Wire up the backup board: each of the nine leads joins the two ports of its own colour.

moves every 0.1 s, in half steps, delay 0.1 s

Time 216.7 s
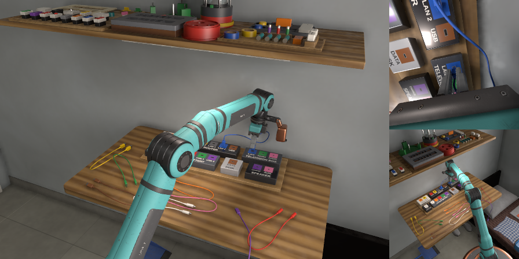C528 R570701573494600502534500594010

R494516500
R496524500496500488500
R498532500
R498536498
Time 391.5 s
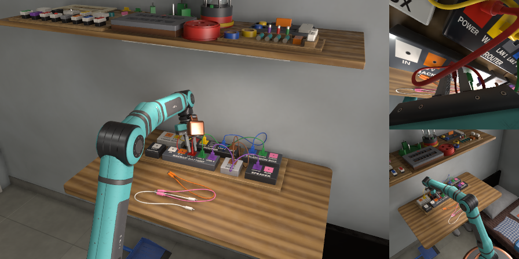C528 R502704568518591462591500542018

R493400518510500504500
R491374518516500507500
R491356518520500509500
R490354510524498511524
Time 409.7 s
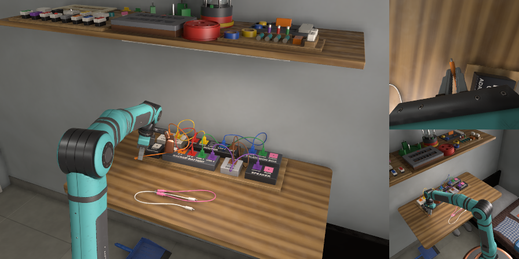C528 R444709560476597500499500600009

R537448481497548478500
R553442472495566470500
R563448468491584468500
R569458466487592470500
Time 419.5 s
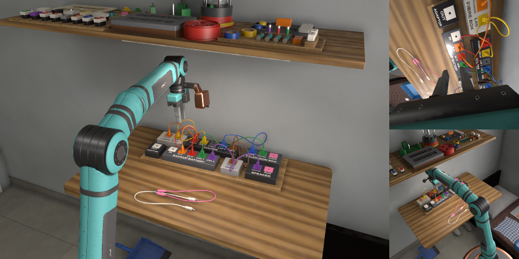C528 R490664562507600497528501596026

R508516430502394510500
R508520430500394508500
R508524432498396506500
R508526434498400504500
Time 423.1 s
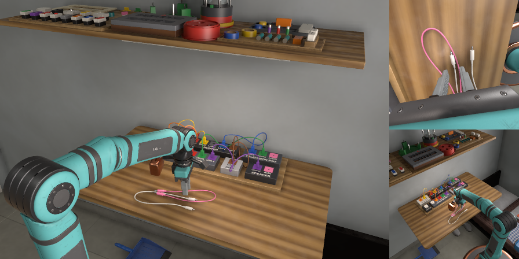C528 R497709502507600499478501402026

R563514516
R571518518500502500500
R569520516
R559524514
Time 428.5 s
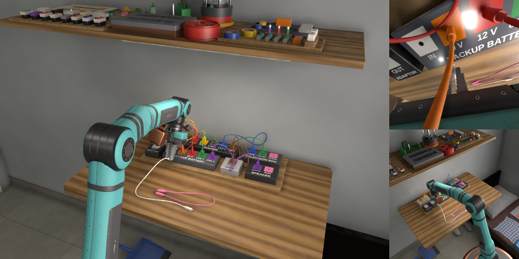C528 R477706555480592466586500450010

R515480524
R508482510
R500482498
R496470490
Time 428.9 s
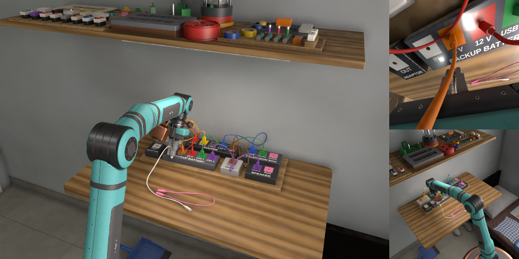C528 R478704558480592466586500450010

R496458488
R500464492
R500478496
hold
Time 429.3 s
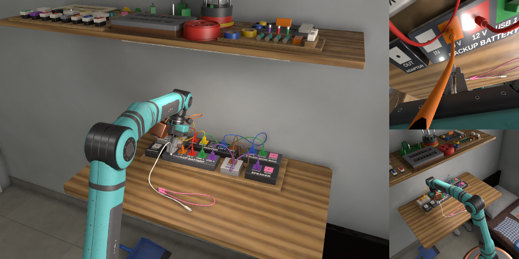C528 R478698557481592467586500450010

hold
hold
hold
hold
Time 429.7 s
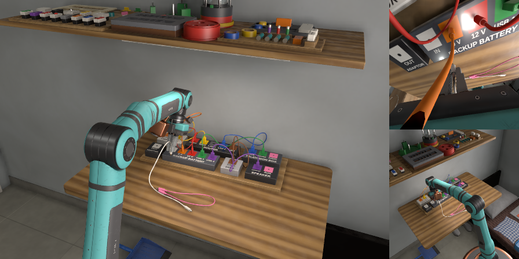C528 R478698557481592467586500450010

R502496496
hold
hold
R500494504508514496490
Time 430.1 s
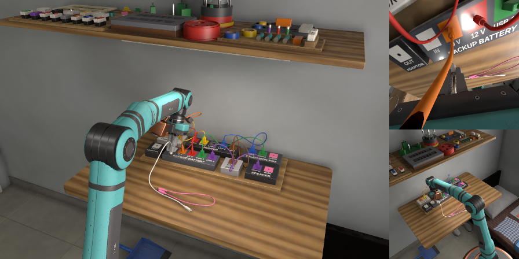C528 R478698557481592467586500450010

R498490514516528489500
R497482532523552481500
R496478548525568479500
R498480568516576487500
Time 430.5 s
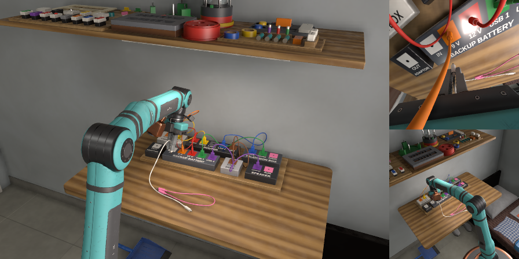C528 R478696560482596478576499435009

R503490580504572500500
R505506574496554508500
R504518556496534508500
R501516528498516506500
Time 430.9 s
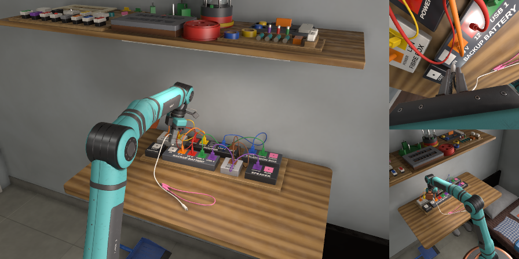C528 R478696572477597488546500411009

R500506510
hold
hold
hold
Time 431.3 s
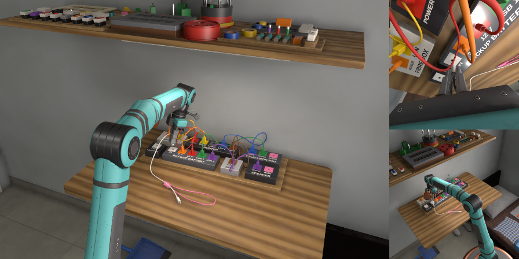C528 R478698575475596489542500409009

hold
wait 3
R500508498
R498516500
R498522500
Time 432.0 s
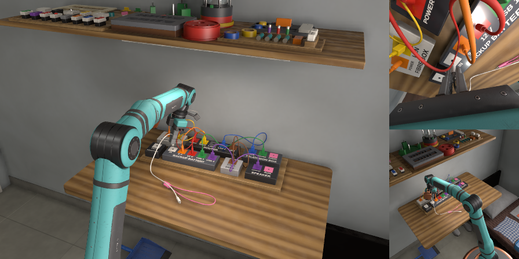C528 R478698575475596489542500409009

R500518498
R500518496
R500522496
R498528496500502498500
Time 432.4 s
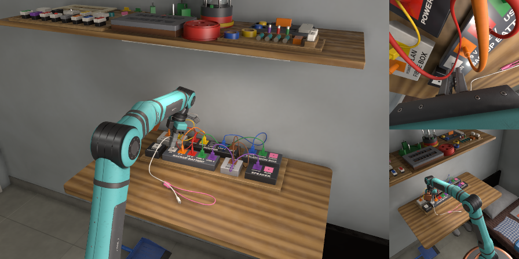C528 R478702575475596489542501409009

R498534496
R498532496
R498522496
R500508498
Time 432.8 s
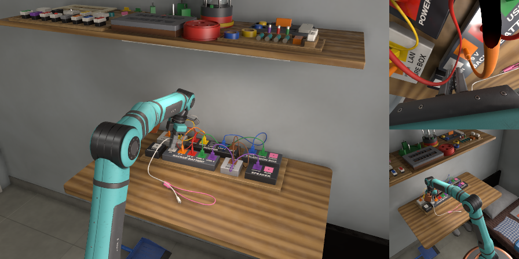C528 R478704575476596489542500409009

R500494498
R500492498
hold
hold
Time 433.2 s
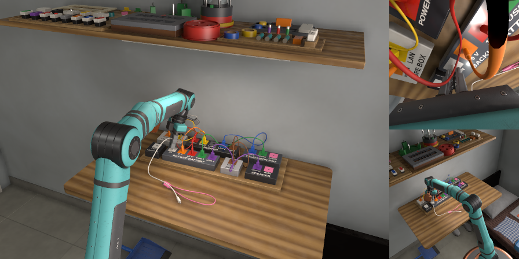C528 R478704575476596488542499409009

hold
R500492498502498500510
R500492498502498502509
hold
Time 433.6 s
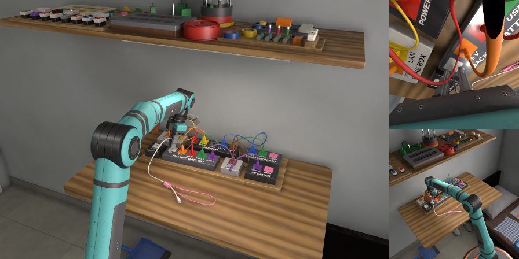C528 R478703575476596489542500409019

hold
R506486498
R512462502
R518428505502502496500
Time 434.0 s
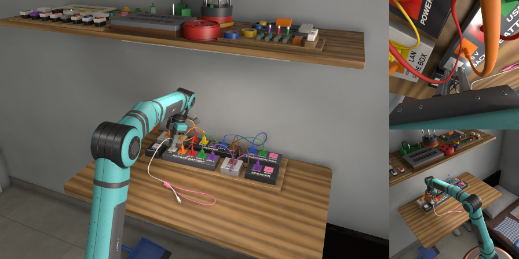C528 R478702575475596489542501409018

R522392507504502492500
R524362507506502488500
R526344507507500484500
R524352493507510482507
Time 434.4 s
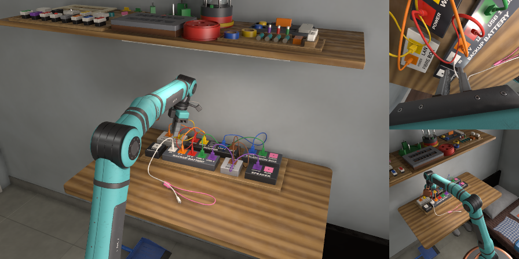C528 R482682577481598492542500409018

R521374469507526480500
R516410431507548478500
R512446396505570478500
R508484370503584480500
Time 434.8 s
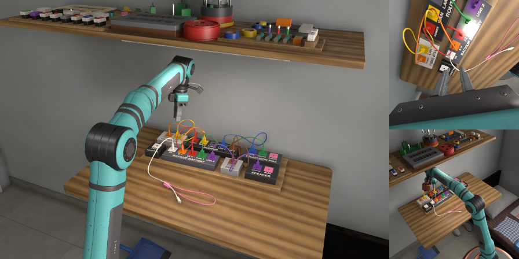C528 R485666571490599497526500404025

R503516358501592484500
R501534368500586488500
R500540390500572492500
R501536420498552496500
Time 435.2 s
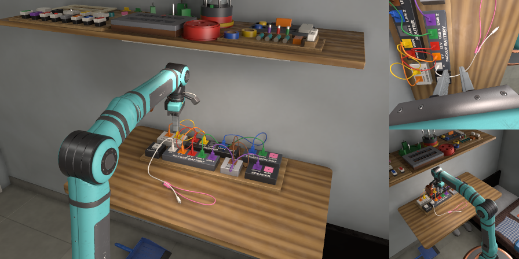C528 R485669548499600501472500404025

R500528446498536498500
R498526454498530498500
R498532448500534498500
R497550426496546494500
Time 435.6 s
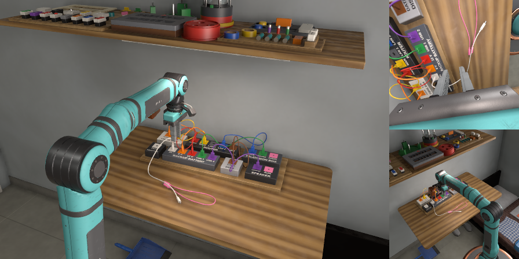C528 R485674539501600500453500412025

R499572402492562488500
R498592384481574479500
R498604378471578473500
R500610386463572471500
